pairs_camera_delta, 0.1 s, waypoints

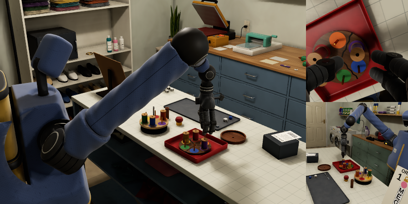R 243 119 1726, 2 94 35, 18 34 -92, 42, tips 0 -33 177, 15 31 178, -15 32 178. Camera 899, -2 -92 -38

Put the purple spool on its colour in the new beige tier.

position x=-1 y=+31 z=+11 rotation rx=+0.2 ry=+0.4 rz=+0.1 grip=-1 thumb thumb_x=+0 thumb_y=+0 thumb_z=+0 index index_x=+0 index_y=+0 index_z=+0 middle middle_x=+0 middle_y=+0 middle_z=+0
